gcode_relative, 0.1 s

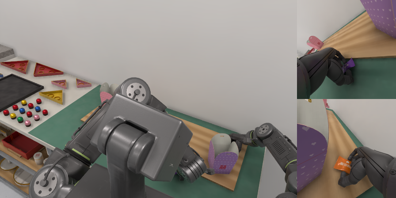R 642 -161 7, -25 26 -93, 74 67 -1, 25, tips 14 15 91, 13 67 91, 5 37 62, -9 34 55, -18 33 50. L 441 -5 -1, 8 7 -99, -80 -59 -11, 13, tips 14 -21 90, 15 -56 91, 5 -37 60, -8 -34 53, -18 -33 48. Base. Camera -156 -120 734, 76 33 -56, 43 -90 5

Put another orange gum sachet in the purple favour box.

T1 G91 G1 X-0.2 Y-0.5 Z-0.1 A2.1 B1.7 C0.0 S20.5
T1 M100 (index) 0.1 -1.0 0.6
T1 M100 (ring) 0.0 0.0 -1.3
T2 G91 G1 X0.0 Y0.0 Z0.0 A0.0 B0.0 C0.0 S0.0
T2 M100 (middle) 0.0 0.0 -1.3
T2 M100 (ring) 0.0 0.0 -1.2
T2 M100 (little) -0.2 -0.1 -1.6
